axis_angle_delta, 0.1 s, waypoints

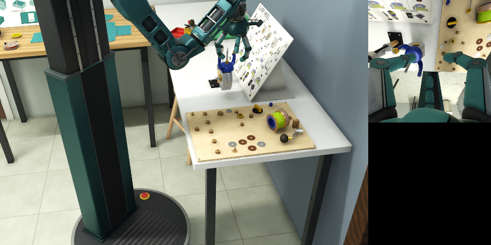R 258 413 217, -2 -1 -100, 27 -96 1, 66, tips 0 -41 148, 36 21 148, -36 21 148. Base. Camera 910 -818 883, -48 66 -57, 82 57 -3

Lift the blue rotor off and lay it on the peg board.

position: -3.3 2.0 0.7; rotation: 0.18 -0.44 -0.88 3.2; gripper: 6.5; thumb: 0.0 0.0 0.1; index: -0.1 0.0 0.0; middle: 0.0 -0.1 0.0
base: 0.0 0.0 0.0
